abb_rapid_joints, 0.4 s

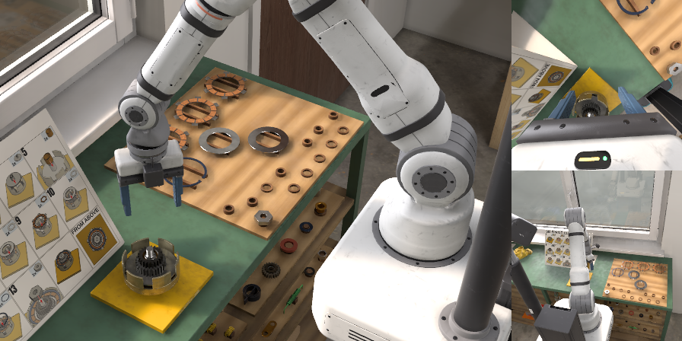R joints -16 35 115 1 30 58, 517 136 126, -1 1 -100, -67 -74 0, 80. Torso joints 532. Base. Camera -192 1011 1192, 37 -65 -66, -86 -51 2
MoveAbsJ [-16.3,34.5,115.3,1.3,30.3,57.6], vmax, fine, tool0;
g_MoveTo 80.4;
Set_torso [532.4];
Set_base [0.0,0.0,0.0];

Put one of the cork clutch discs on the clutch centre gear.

MoveAbsJ [-6.0,38.7,108.9,0.7,32.5,62.8], vmax, fine, tool0;
g_MoveTo 109.9;
